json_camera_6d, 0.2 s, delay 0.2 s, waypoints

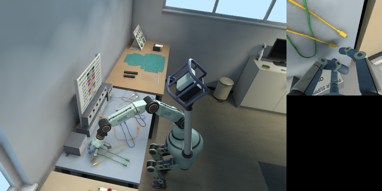R -358 417 1345, -40 86 33, -64 0 -76, 32, tips 0 27 108, 20 11 147, -19 11 147. Base. Camera 1236, 10 -79 -61
{"arm": {"position": [-0.358, 0.417, 1.345], "rotation": [0.654, 0.516, -0.554, -0.645, -0.004, -0.764], "gripper": 0.032, "thumb": [0.000, 0.027, 0.108], "index": [0.020, 0.011, 0.147], "middle": [-0.019, 0.011, 0.147]}, "base": [0.000, 0.000, 0.000]}

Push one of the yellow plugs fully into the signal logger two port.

{"arm": {"position": [-0.352, 0.449, 1.367], "rotation": [0.654, 0.515, -0.554, -0.646, -0.002, -0.764], "gripper": 0.032, "thumb": [0.000, 0.027, 0.108], "index": [0.020, 0.011, 0.147], "middle": [-0.019, 0.011, 0.147]}, "base": [0.000, 0.000, 0.000]}
